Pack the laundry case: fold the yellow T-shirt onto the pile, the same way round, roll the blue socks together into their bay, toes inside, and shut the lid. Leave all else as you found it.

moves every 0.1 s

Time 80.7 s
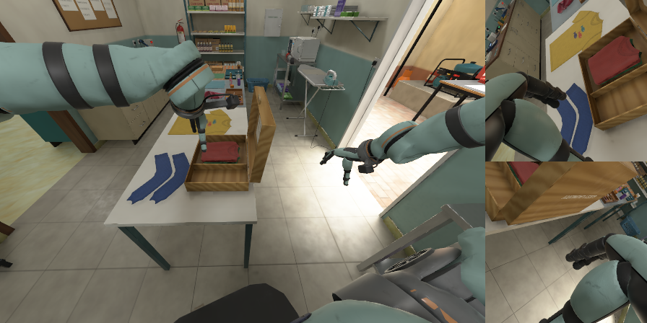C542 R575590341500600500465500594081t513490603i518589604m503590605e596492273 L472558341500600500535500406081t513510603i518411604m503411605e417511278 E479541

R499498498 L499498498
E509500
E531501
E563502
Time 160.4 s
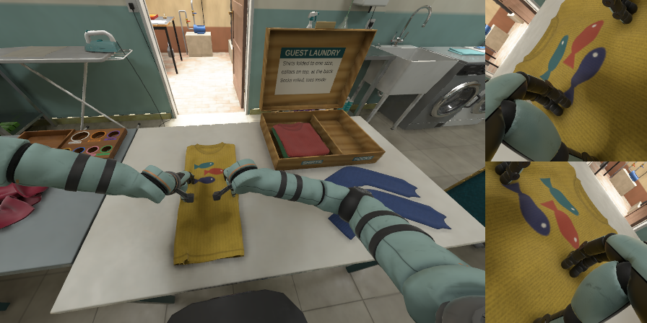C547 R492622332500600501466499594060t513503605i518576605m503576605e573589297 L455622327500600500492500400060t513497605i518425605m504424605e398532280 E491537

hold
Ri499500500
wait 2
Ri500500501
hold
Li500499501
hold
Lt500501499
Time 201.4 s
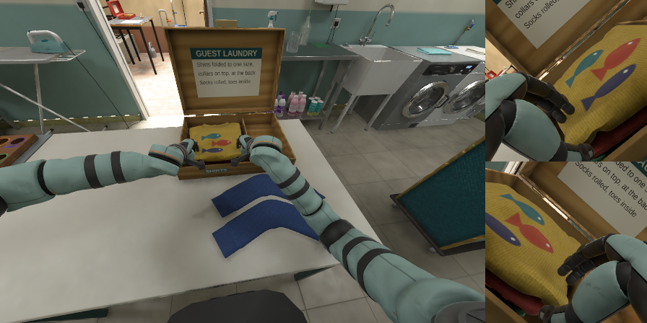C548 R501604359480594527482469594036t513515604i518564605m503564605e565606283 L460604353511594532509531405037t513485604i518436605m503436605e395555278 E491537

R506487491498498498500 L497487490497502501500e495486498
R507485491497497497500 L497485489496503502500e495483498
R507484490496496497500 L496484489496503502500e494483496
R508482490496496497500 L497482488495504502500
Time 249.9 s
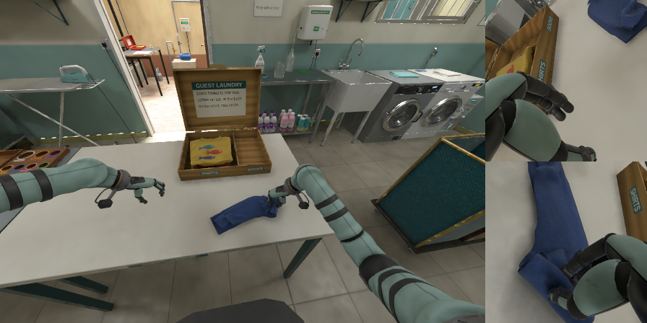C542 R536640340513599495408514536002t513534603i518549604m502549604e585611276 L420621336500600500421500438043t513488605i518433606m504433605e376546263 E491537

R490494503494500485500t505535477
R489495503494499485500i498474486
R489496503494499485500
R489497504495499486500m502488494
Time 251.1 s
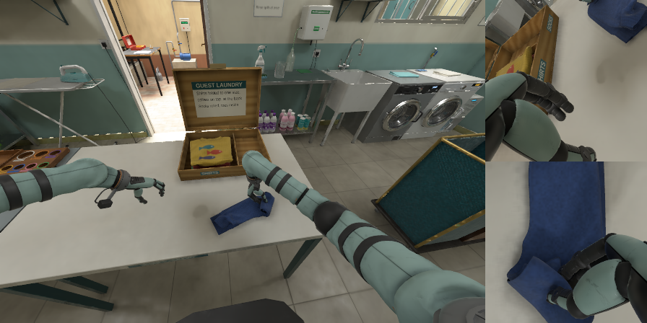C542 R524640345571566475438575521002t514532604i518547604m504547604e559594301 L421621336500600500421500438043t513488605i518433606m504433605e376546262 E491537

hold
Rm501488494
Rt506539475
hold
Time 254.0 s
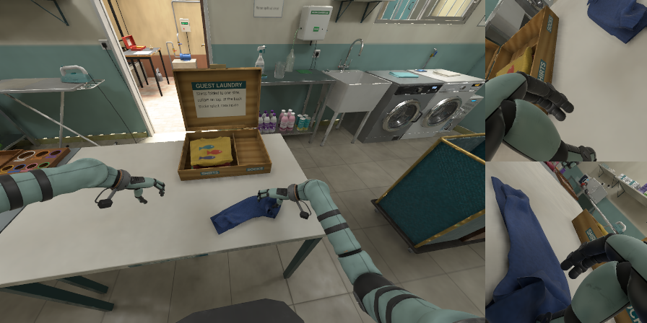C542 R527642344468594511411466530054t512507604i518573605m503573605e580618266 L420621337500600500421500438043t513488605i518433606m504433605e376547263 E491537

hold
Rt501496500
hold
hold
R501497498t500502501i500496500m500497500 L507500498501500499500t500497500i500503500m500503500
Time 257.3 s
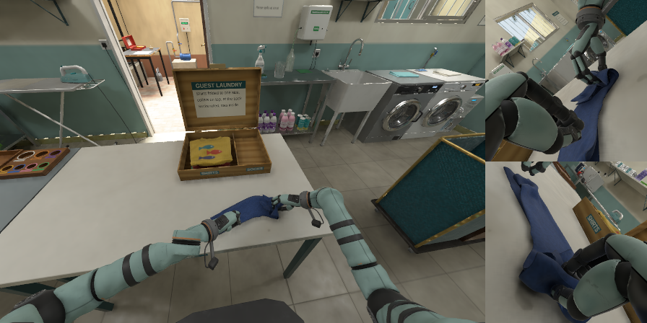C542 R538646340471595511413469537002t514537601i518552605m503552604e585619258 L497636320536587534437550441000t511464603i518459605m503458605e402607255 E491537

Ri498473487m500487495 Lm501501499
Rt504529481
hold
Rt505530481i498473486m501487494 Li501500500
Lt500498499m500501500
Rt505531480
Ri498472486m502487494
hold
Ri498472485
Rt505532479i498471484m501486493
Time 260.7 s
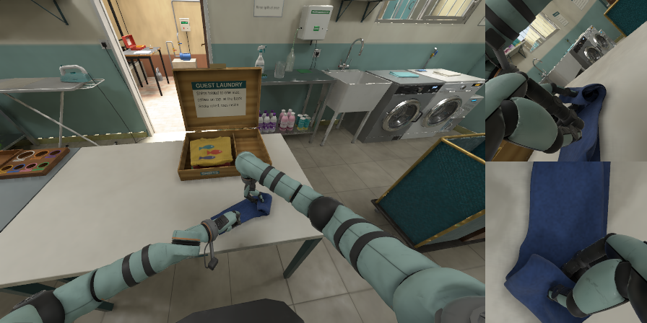C542 R521640346574564481438577515002t516535603i518550606m506548604e556592302 L497636319537587534437550441000t511464604i519458605m504458605e403607255 E491537

L514496507
L526494515
L528494517e525498524
L526494516
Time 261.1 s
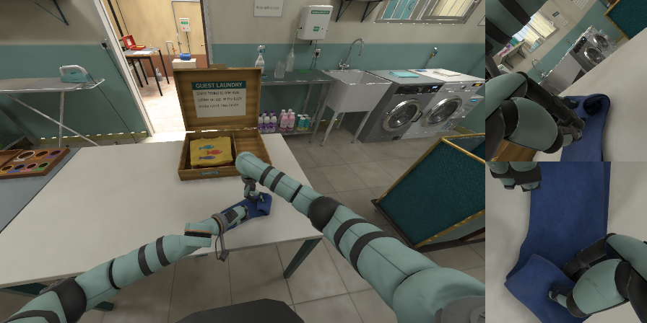C542 R521640346574564481437576515002t516535603i518550606m506548604e556592302 L504635324537587534437550441000t511464604i519458605m504458605e410607262 E491537

L524495514
L521496513
L518497512
L517499512
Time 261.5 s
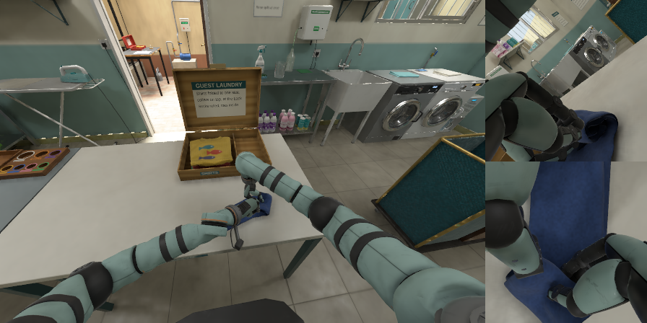C542 R521640346574565481437576515002t516535603i518550606m506548604e556592302 L515634331537587534437550441000t511464604i519458605m504458605e420606268 E491537

L515502511
L511505509
L506507506
L503508502t501497499i500503499
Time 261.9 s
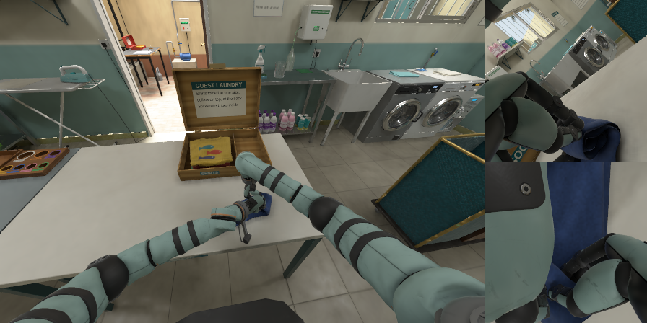C542 R521640346574565481437576515002t516535603i518550606m506548604e556592302 L521636336537587534437550441000t511464604i519458605m504458605e426606271 E491537

L501508500t503483493i498514494m500505497
L500508499t505469482i496523487m501510494
L500509499t507463474i496527481m501513491
Ri498471484 L500509499t509465476i497525483m502513492
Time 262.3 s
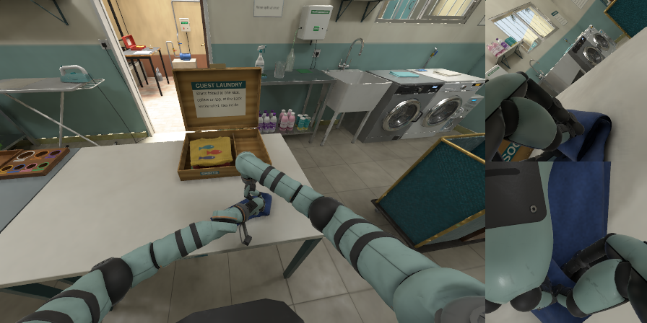C542 R521640346574565481437576515002t516535603i518551606m506548604e556592302 L521641336537587534437550441000t510458601i517466602m501458605e428607270 E491537

L500505499i497521485
Lt508471479i497517487
hold
Li497519486
Rt503535477 Li497518487
Rt502531481i499474486m498489494
Rt499514493i499486494m498497498
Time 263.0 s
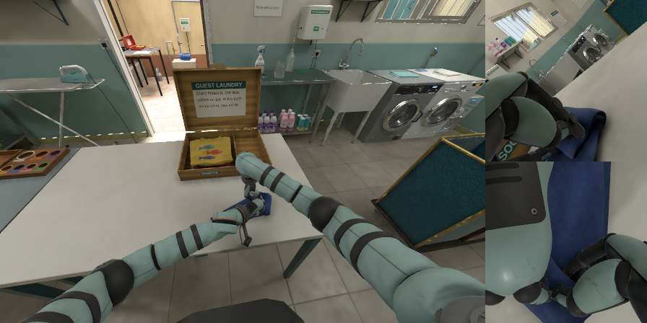C542 R521640346574565481437576515002t516535603i517551606m505548604e556592302 L521642336537587534437550441000t511455601i517467602m503458604e428608269 E491537

Rt497494500i500500498m499505500
Rt497488501i501504499m500508501
Rt497487502i501505500m500508501
Rt497488502 L500499499
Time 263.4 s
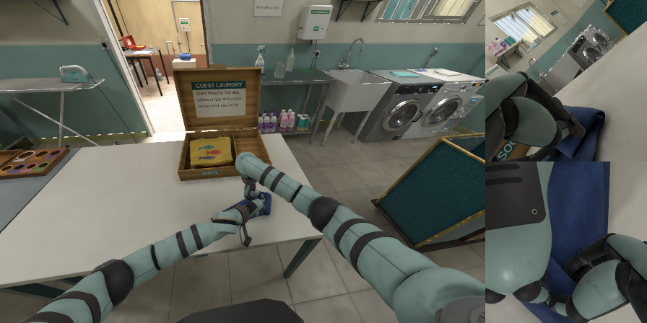C542 R521640346574564481437576515016t513526604i518555605m503554605e556592302 L521642336536587534437550441000t511455601i517467602m503458605e428608269 E491537

Rt499495501m500502501
Rt501500500
R496496500501500502500t501499500i500502500m500502500
R489492502502500505500
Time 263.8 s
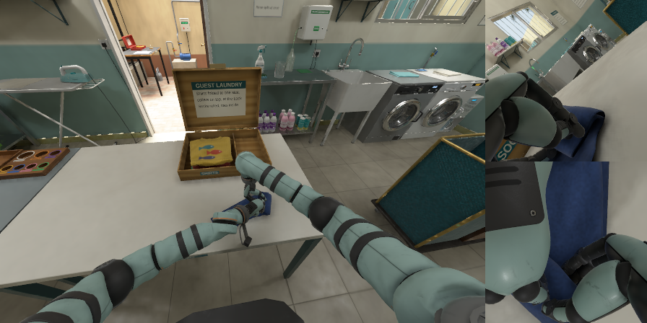C542 R520640346573565482436576516023t513521605i518557605m503557606e556592302 L521643336536587534437550441000t511455601i517467602m503458605e428608269 E491537

R487490503502500507500t500499500
R489489504502500507500
R492489503502500507500
R495489501502500508500
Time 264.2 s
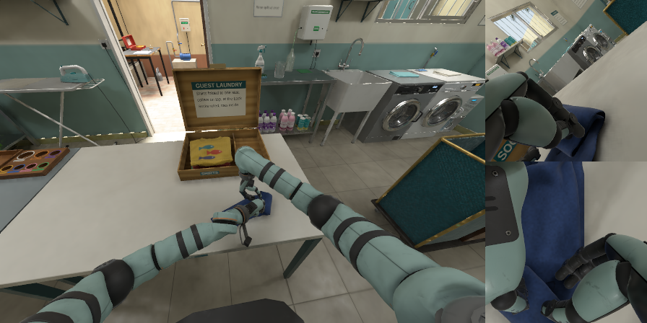C542 R515636348566573484429568518025t513520605i518558605m503558605e556591303 L521642336537587534437550441000t511455601i517467602m503458605e428608269 E491537

R500489499502500511500t500495500i500506500m500505500
R504488499503500515500t500493500i500507500m500507500
R506487499504500517500e523513490
R509487499504500518500i500503500
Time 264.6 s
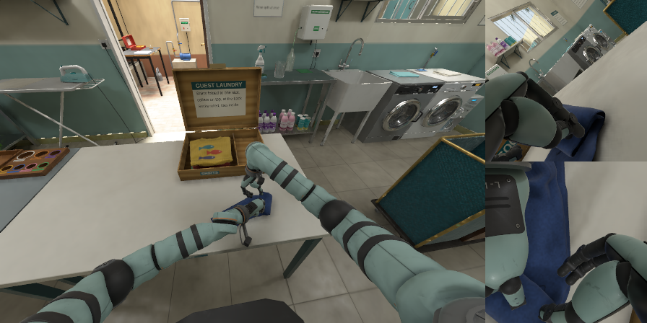C542 R515632348549586488416550520037t513515605i518564605m503564605e564594300 L521642336537587534437550441000t511455601i517467602m503458605e428608269 E491537

R510489498504500518500
R510491498504500518500t500501500i500499500m500499500
R511494498504500518500t500497500i500502500m500502500
R512497498504501518500
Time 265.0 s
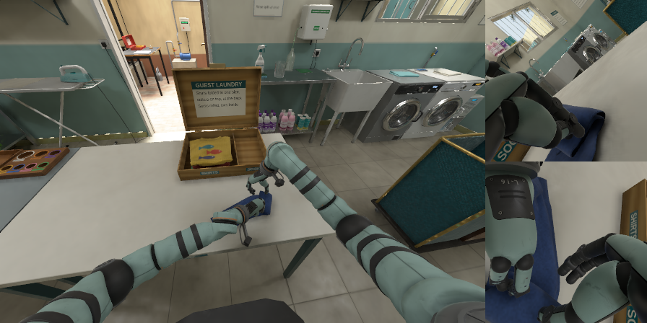C542 R519629348526596494406527523038t513514605i518565605m503565605e575600293 L521642336536587534437550441000t511455601i517467602m503458605e428608269 E491537

R512500497504501518500
R512502497504500518500
R513503496504500518500i500501500
R514504495505500518500e505517474
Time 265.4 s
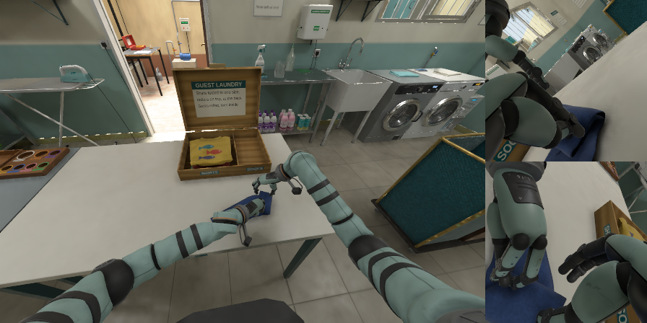C542 R523629347498600500403498524043t513511605i518567605m503567605e581608282 L521642336536587534437550441000t511455601i517467602m503458605e428608269 E491537

R515507495505500517500e502517473
R515509495504500517500e500515475
R511507496503500513500
R504502497
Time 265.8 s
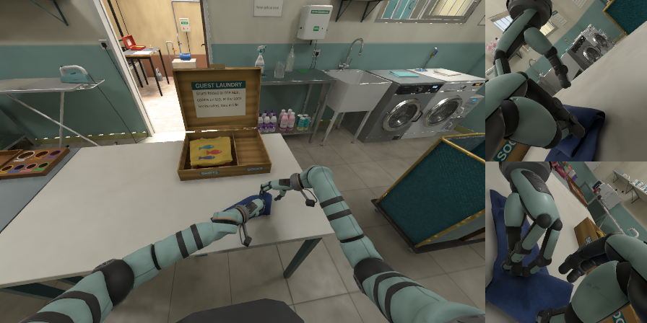C542 R529633346470595507408469523044t513511605i518568605m503567605e582614272 L521642336536587534437550441000t511455601i517467602m503458605e428608270 E491537

R500500499
hold
R499498499500500500500
hold
hold
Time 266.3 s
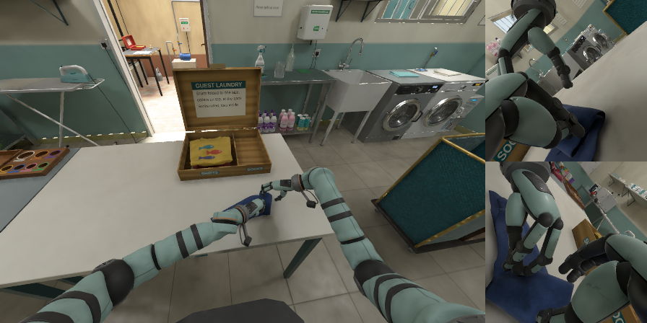C542 R529633346469595507408469523044t513511605i518568605m503567605e582614271 L521642336536587534437550441000t511455601i517467602m503458605e428608270 E491537

hold
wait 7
R501505499500500501500t500504500i500498500m500499500
R503512500500500502500t501512498i500493499m500496499
R503513501501500502500t500505500i500497500m500498500
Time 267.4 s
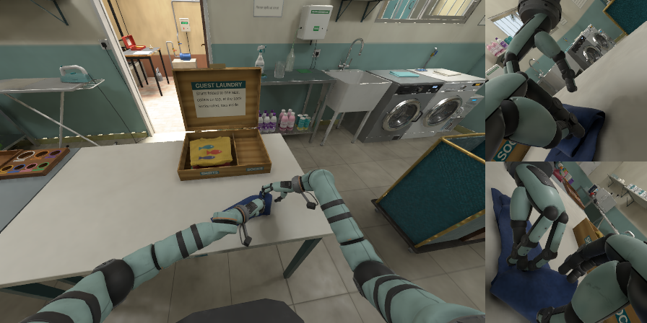C542 R530636346468594507408467523039t513515604i518565605m503566605e581615271 L521642336536587534437550441000t511455601i517467601m503458605e428608270 E491537

R502512500501500502500t500498500i500501500
R500512499i500503500m500501500
R499511499
R498509499
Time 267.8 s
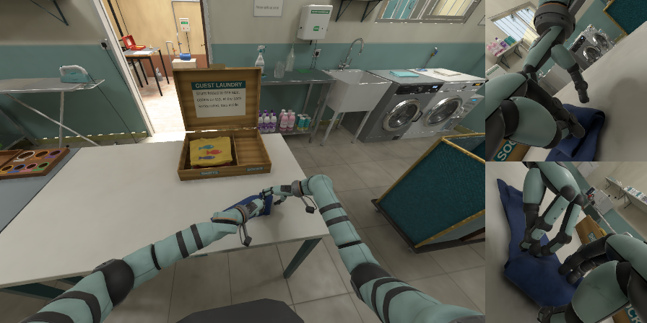C542 R531642347466594508409465522040t513513604i518566605m503566605e580616270 L521642336536587534437550441000t511455601i517467601m503458605e428608270 E491537

R497508499t500503500i500497500m500497500
R498505499t500506499m500499500
R499502499t501519496i500489498m500494499
Rt502528492i499482496m500491498
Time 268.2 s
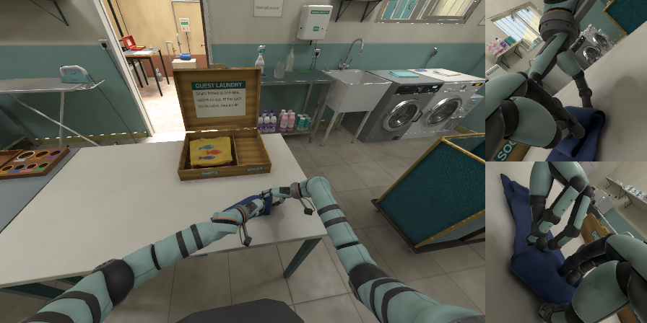C542 R530645347466594508409465522031t513520604i518563605m503564605e579617270 L521642337536587534437550441000t511455601i517467601m503458605e428608270 E491537

R499500500t504536484i499474492m501485496
R499500499t504530484i499476491m501486496
Rt503520489i500480492m500489497
Rt502514494i501484494m500492498
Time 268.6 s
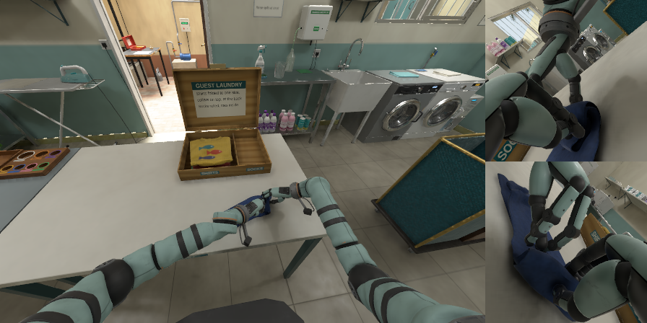C542 R530645347466594508409465522004t513538599i515554603m504555603e578617270 L521642337536587534437550441000t511455601i517468601m503458605e428608270 E491537

Ri501483494
Rt503520489i499480492m500490497
R499502499t503523487i499478491m500488497
Rt504525485i498476490m500487496
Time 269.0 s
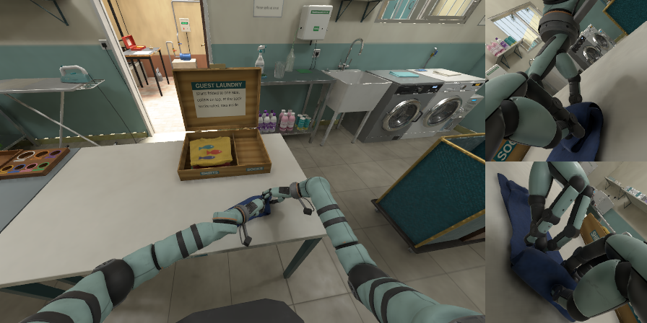C542 R530645347466594508409465522003t514537600i519553604m504554603e578617270 L521642337536587534437550441000t511455601i517468601m503458605e428608270 E491537

R499502499t504526483i497476488m500487495
Rt504527483i500475488m501487495
R499503499t504528482i498475487m501486494
R499503499
Ri499474487
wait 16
Rt504529482
hold
Rm500486494
hold
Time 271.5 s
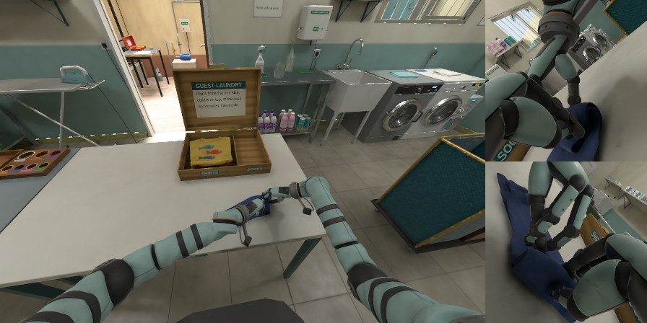C542 R529645347466594508409465522003t514537601i518552605m504553604e578617270 L521642337536587534437550441000t511455601i517468601m503458605e428608270 E491537

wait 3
Ri499473487
hold
Rt504529481m500485494 L498493498
Ri499473486 L496485496
L494484495
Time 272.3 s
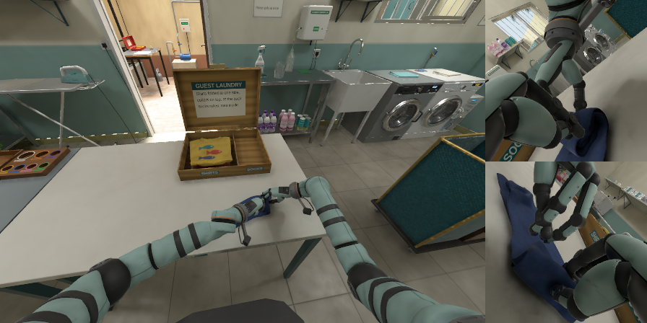C542 R529645347465593508409465522003t514537601i518552605m505552605e578617270 L520639336536587534437550441000t511455601i517468601m503458605e426607270 E491537

L493487493
L491492491500497500500
Rm499485493 L491496490500493500500
L489498489500491500500i498516489
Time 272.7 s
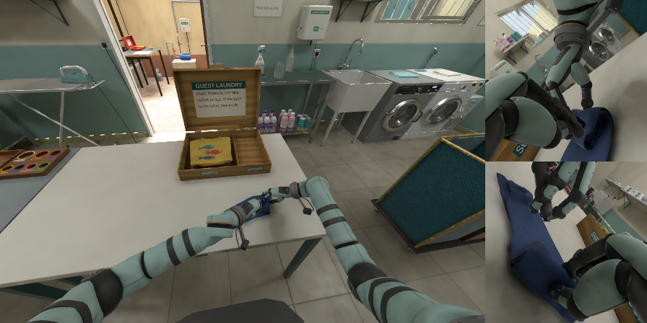C542 R529645347465593508409465522003t514537601i518552605m505552605e578617270 L517636332534587536440550438000t511455601i517468601m503458605e423610266 E491537

L487499487500491500500t507472480i498516488
R497499499499498494500 L485499486500491500500t505478486i499511491m501511494e498515475
R495495500497496487500 L484499485500490500500t504484493i500507494m501508496e498514473
R494492500497494484500 L481499484500490500500t502491498i500502497m500505498
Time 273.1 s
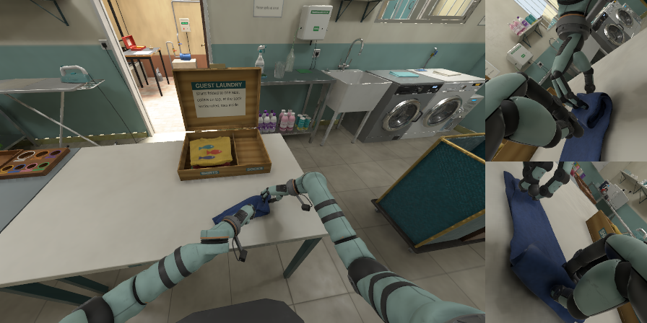C542 R529643347477597505405476519003t514536601i518552605m504552605e579615273 L509636326528587541451550428000t511455601i517467600m503457605e423617254 E491537

R493490500497494483500 L479499481500491500500t500498501i502498500m499503499
R492489499497494483500t504531480i499473486 L478499479501491500500t500506503i503494502m500501500
R492490499497494483500 L476499478501490500500t500506503i504495503
R492491498498493484500i499473486 L475499477500490500500i503497502
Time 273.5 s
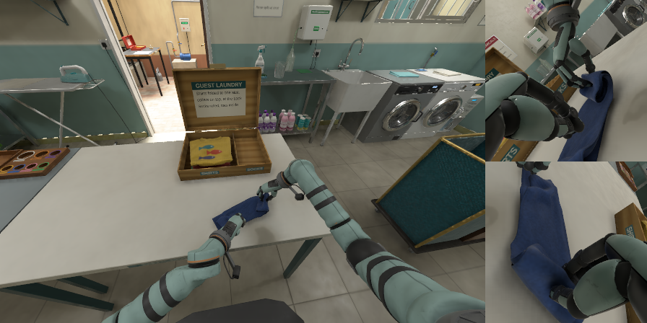C542 R527640347499600500401499512003t514536602i517551605m503551604e579609282 L500636318523587544460550423000t511456603i519462602m502456606e421622238 E491537

R491492498500492486500m501485494e490489518 L474499476500491500500t498507502i502496502
R489493498501491487500 L481499483500493500500t498508502m500502500
R488494497501491486500t504532479i499473486 L492500493m500501500
R488494497500491486500i499473486m499485493 Li501497501m500501500
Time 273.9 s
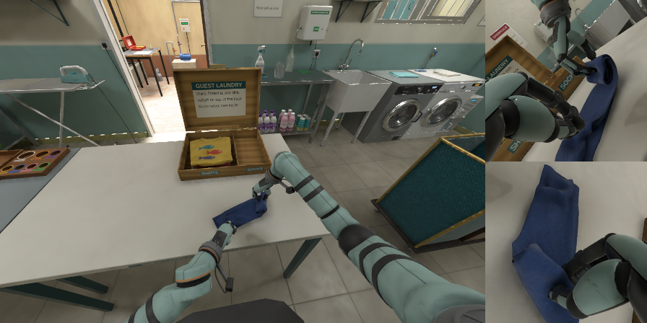C542 R522637347523597502403524497002t515535602i518550605m505550605e575604290 L492636311519587546468550419000t511458603i520460603m502457606e419624228 E491537

R488495498500491487500t504533478
R487496497501491487500t504534478 Lt498502501i501500500m500502499
R486497496501491487500i498473485 Li501500500
R487498496502492487500t504535477 Lt498505502i501498501m500501500
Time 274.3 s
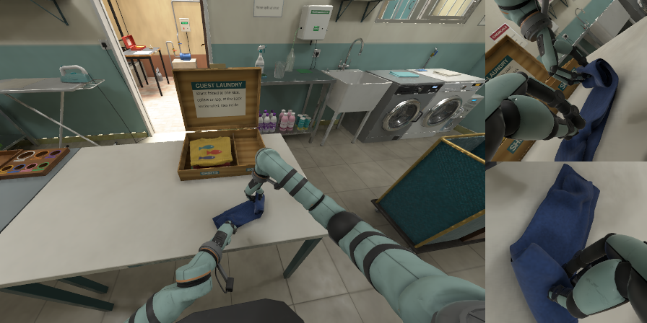C542 R517636346542590508411543485002t515534603i518550605m501548605e569599296 L492636311519587546468550419000t511458604i521460603m502457606e419624227 E491537

R488499496503492487500i498472485 Lm501500500
R488500496504492487500
R488501495504493487500 Li500499500m500499500
R487502494504492487500m503486493 Lm499500500
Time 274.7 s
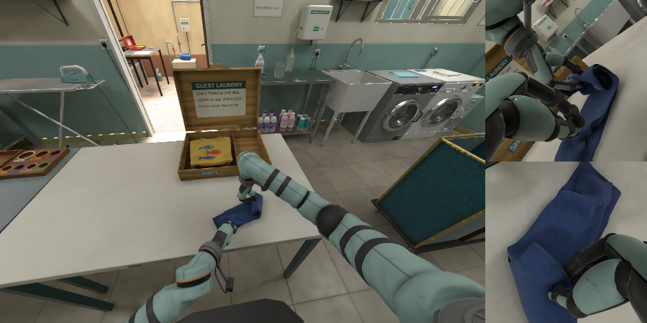C542 R513637345558579518424561478002t516534603i518549605m502548605e561596299 L492636311519587546468550419000t511459604i521459604m502457607e419624227 E491537

R488503494504492487500
R488503494504492488500
R488504494504493488500 Li499500500
R491503495503495491500 Lt499504501
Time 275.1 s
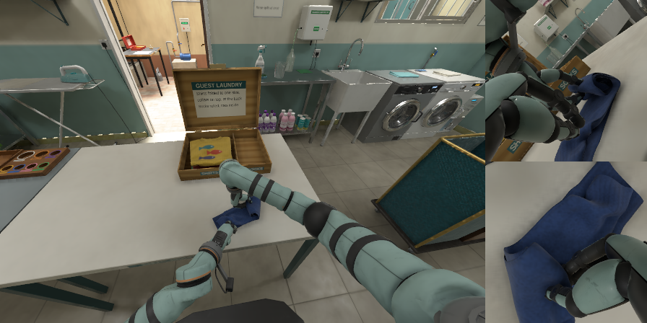C542 R508639343568567529438574474002t517533603i518549605m507547604e552595300 L492636311519587546468550419000t510460604i521458604m501457607e419624227 E491537

Rt502537476
hold
hold
R501499499 Li500501500m501500500
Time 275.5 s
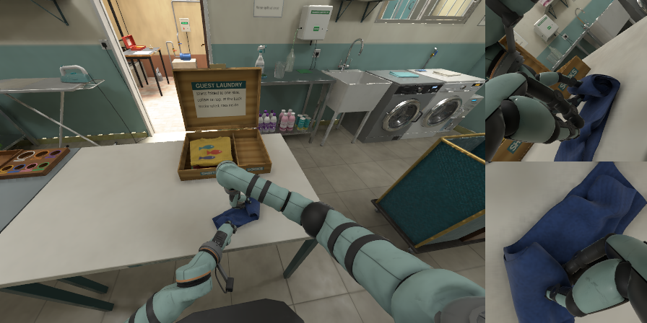C542 R507639343570565531441576474002t518533603i518549605m507547605e551595300 L492636311519587546468550419000t510461604i520459604m501457607e419624227 E491537

hold
hold
Li499500500
hold
hold
Li500501500
hold
hold
Lt499503501
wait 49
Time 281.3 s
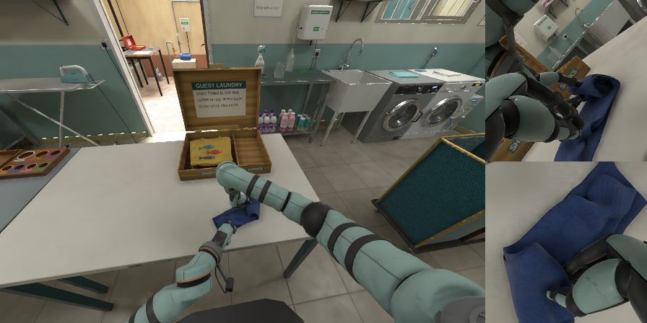C542 R507639343570565531441576474002t517533604i518549605m507547605e551595300 L492636311519587546468550419000t510462605i520459604m502457607e419624227 E491537

L505496503501499500500
L510494507501498500500e513502509
L514493511500496500500e519503512
L518491514501495500500
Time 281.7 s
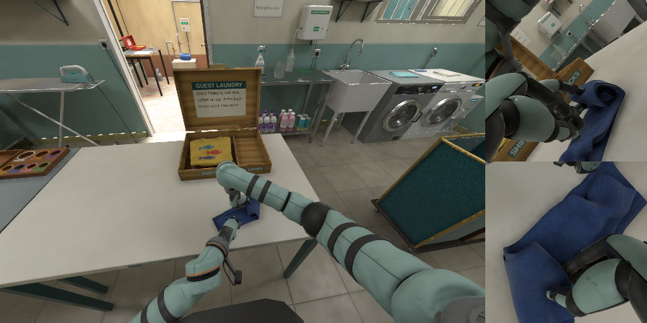C542 R507639343570565531441576473002t517533604i518549605m507547605e551595300 L497634316517586548472550418000t510462605i520459604m502457607e425625230 E491537

L519492515501494500500
L519493515501494500500
L517495515501494500500
L515496515501494500500
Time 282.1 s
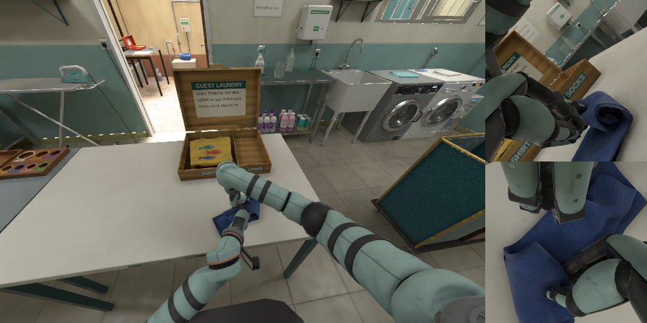C542 R507639343570565531441576474002t517533604i518549605m507547605e551595300 L505632323512586550480551417000t510462605i520459604m502457607e438625235 E491537

L514497514502494500500e522498511
L513498513502494500500e516496515
L511501513e508494520
L509503513500499499500e504494519
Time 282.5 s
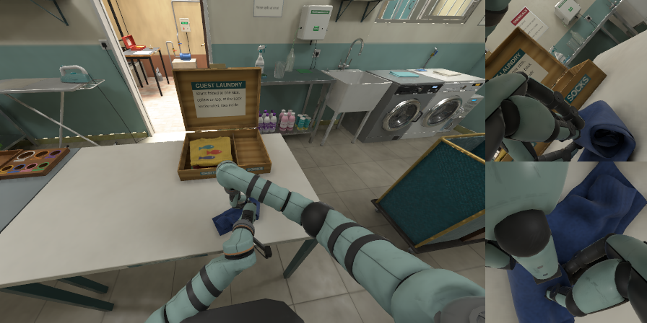C542 R507639343570565531441576474002t517533604i518549605m507547605e551595300 L510633329509585552485553416000t510462605i520459604m502457607e445624241 E491537

L507506510e502495515
L505508507e499496512
L503508504e497497510
L502509501t502482492i497515493m501508496e496498508
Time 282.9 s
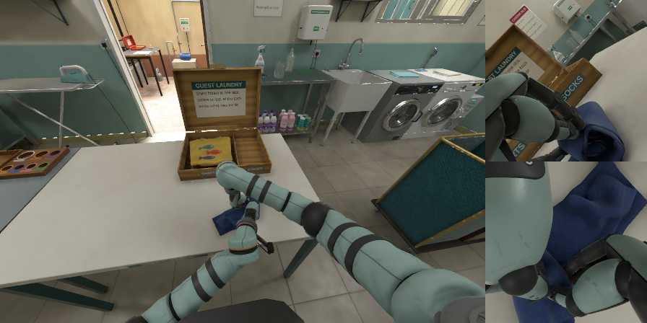C542 R507639343570565531441576473002t518533604i518549605m507547605e551595300 L512637333509585552486553416000t510461605i520460604m502457607e445622246 E491537

L501509501t505468481i495523487m501513492e497498505
L500509500t507463473i495527483m502516490e499499502
L500508499t508465474i497525483
L500507499i497522484m499518489
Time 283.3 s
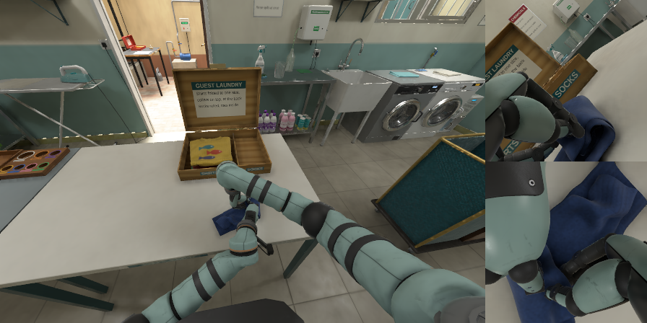C542 R507639343570565531441576474002t518534603i518549605m507547604e551595300 L513641333509585552486553416000t510457603i517467602m504456607e445622247 E491537

Ri498472484 Li497520485
Lt508467475
hold
Lt509467475
Li497519486
hold
Rt501534478i499474486m497488494
Rt498520490i499485493m497495497
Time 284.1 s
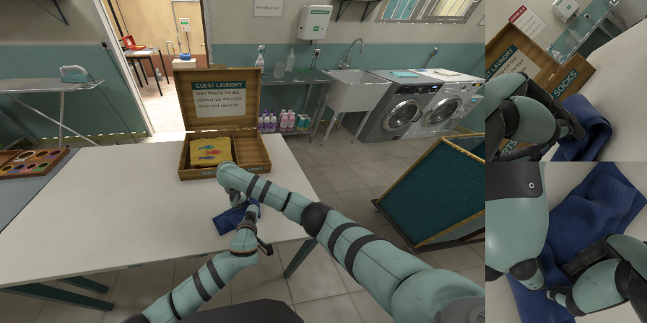C542 R507639343570565531441576474002t518534603i517550605m506547604e551595300 L513641333509585552486553416000t511456602i517468601m503456606e445622247 E491537

Rt496499499i500500499m497504500
Rt495490501i501506500m498509501
Rt495488501i502506500m498509501
Rt496489501i501505500m499507501
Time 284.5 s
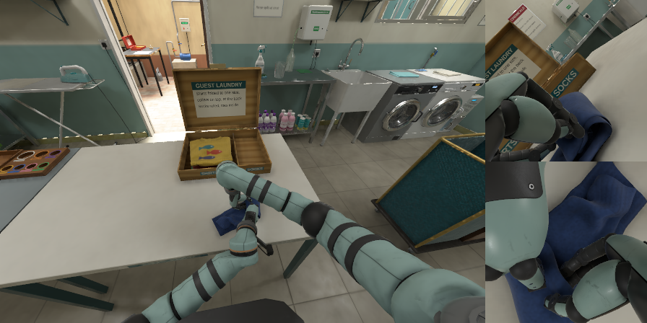C542 R507639343570565531441576474018t513525604i518555605m503555605e551595300 L513642333509585552486553416000t511456602i517468601m503456606e445622247 E491537

Rt498494500m500502500
Rt500499500i499500500
Rt501502500i500499500m500499500
hold
R499498498
R496496497499500502500
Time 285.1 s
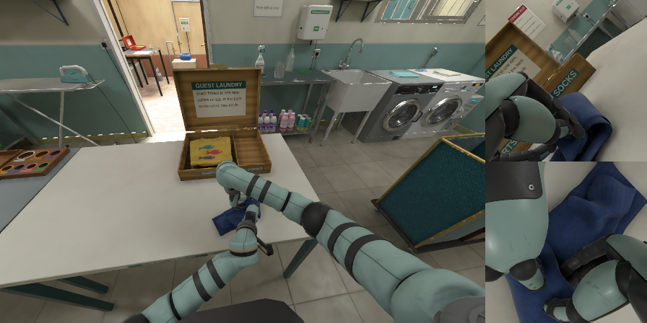C542 R507639343570565531441576474021t512523604i518556605m503556605e551595300 L513642333509585552486553416000t511456602i517468601m503456606e445622247 E491537

R492493497498500504500e496501499
R489491496498501505500
R489490496498501506500
R491489496497501507500
